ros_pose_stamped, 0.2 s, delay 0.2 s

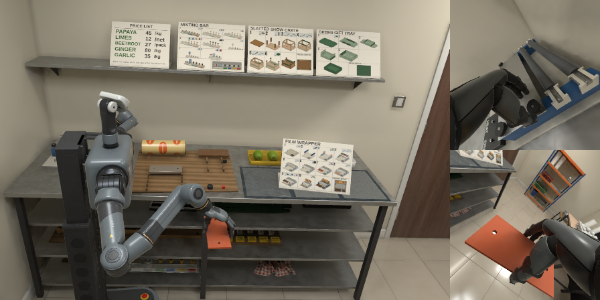R 487 -303 201, -1 0 -100, 100 -1 -1, 84, tips 17 -3 124, 28 97 125, 6 97 125, -17 98 121. L -90 844 103, -7 1 -100, 99 -10 -7, 45, tips 19 -13 124, 26 -74 125, 6 -75 125, -13 -40 67. Base. Camera 289 -1459 1131, 16 89 -43, 99 -15 6
right_pose: {position: {x: 0.4870, y: -0.3030, z: 0.2012}, orientation: {x: -0.712, y: -0.702, z: 0.003, w: 0.001}}
right_gripper: {position: 0.0842}
right_thumb: {thumb_x: 0.0166, thumb_y: -0.0034, thumb_z: 0.1240}
right_index: {index_x: 0.0282, index_y: 0.0971, index_z: 0.1251}
right_middle: {middle_x: 0.0056, middle_y: 0.0974, middle_z: 0.1250}
right_ring: {ring_x: -0.0171, ring_y: 0.0976, ring_z: 0.1214}
left_pose: {position: {x: -0.0901, y: 0.8435, z: 0.1025}, orientation: {x: -0.741, y: -0.671, z: 0.023, w: 0.025}}
left_gripper: {position: 0.0449}
left_thumb: {thumb_x: 0.0190, thumb_y: -0.0131, thumb_z: 0.1241}
left_index: {index_x: 0.0260, index_y: -0.0742, index_z: 0.1248}
left_middle: {middle_x: 0.0056, middle_y: -0.0749, middle_z: 0.1248}
left_ring: {ring_x: -0.0131, ring_y: -0.0404, ring_z: 0.0666}
base: {forward: 0.0000, left: 0.0000, turn_left: 0.000}

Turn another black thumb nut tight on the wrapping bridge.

right_pose: {position: {x: 0.4865, y: -0.3026, z: 0.2019}, orientation: {x: -0.712, y: -0.702, z: 0.003, w: 0.001}}
right_gripper: {position: 0.0696}
right_thumb: {thumb_x: 0.0182, thumb_y: 0.0299, thumb_z: 0.1248}
right_index: {index_x: 0.0332, index_y: 0.0780, index_z: 0.1266}
right_middle: {middle_x: 0.0016, middle_y: 0.0874, middle_z: 0.1250}
right_ring: {ring_x: -0.0231, ring_y: 0.0916, ring_z: 0.1224}
left_pose: {position: {x: -0.1216, y: 0.8506, z: 0.1017}, orientation: {x: -0.741, y: -0.671, z: 0.024, w: 0.023}}
left_gripper: {position: 0.0386}
left_thumb: {thumb_x: 0.0145, thumb_y: -0.0200, thumb_z: 0.1233}
left_index: {index_x: 0.0259, index_y: -0.0742, index_z: 0.1248}
left_middle: {middle_x: 0.0056, middle_y: -0.0748, middle_z: 0.1248}
left_ring: {ring_x: -0.0132, ring_y: -0.0404, ring_z: 0.0667}
base: {forward: 0.0000, left: 0.0000, turn_left: 0.002}
